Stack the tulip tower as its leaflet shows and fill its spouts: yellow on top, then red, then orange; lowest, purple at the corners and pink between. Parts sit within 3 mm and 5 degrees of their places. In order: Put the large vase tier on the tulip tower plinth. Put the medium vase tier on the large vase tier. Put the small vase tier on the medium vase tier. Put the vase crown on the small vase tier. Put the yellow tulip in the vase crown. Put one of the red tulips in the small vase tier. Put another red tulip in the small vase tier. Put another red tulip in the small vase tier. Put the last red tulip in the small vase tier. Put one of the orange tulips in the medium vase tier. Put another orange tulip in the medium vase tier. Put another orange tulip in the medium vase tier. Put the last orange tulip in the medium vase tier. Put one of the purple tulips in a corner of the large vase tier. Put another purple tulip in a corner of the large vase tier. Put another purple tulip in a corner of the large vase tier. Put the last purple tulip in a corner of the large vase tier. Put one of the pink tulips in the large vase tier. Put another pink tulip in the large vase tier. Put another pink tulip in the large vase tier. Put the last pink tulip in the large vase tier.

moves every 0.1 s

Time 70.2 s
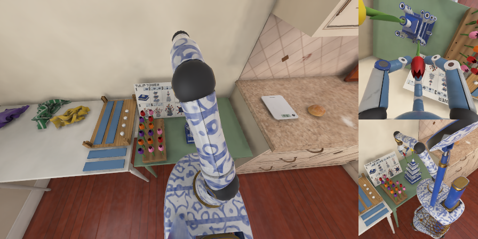C555 R512617384519598493403520513032t500476646i520512645m479512646e506543308

R498489501t500494500i505503500m495503500
R496480501t500491501i507504501m493504501
R493475499t500494501i507504501
R490476495501499501500t500497500
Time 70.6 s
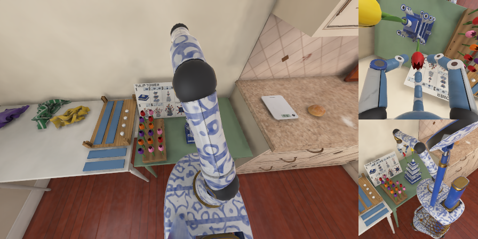C555 R511609384519598494403520513047t500467647i527515646m473516647e507543307

R482489482502497501500t500499500m498501500
R475504469503496502500
R472516462504496502500e504483463
R473524461504496502500
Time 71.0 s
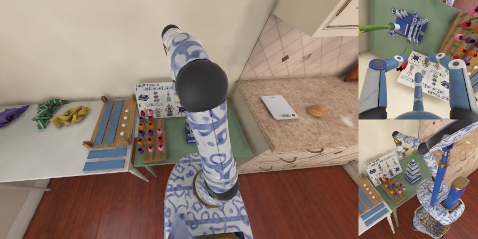C555 R501610373517599499402517509050t500467647i529516646m471517647e508537295

R474528461504495502500
R475530462503495502500
R476532463503495503500
R476533465504495503500
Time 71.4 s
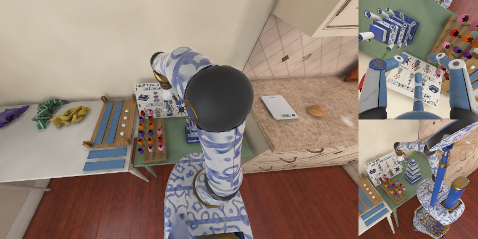C555 R490623357514599506401513503050t500467647i529517646m471517647e513532284

R476533465504496503500
R475533465503496502500
R474533466503496502500
R473534467502497502500
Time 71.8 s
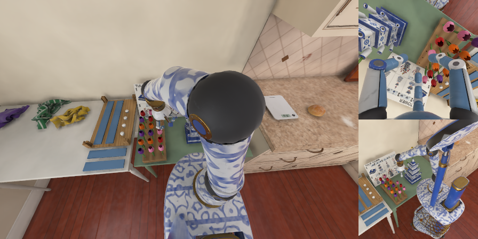C555 R479638342511599513401511497050t500467647i529517646m471517647e513531279

R473534469502498502500
R474533473501498502500
R481529481501498502500
R490523490e481507499
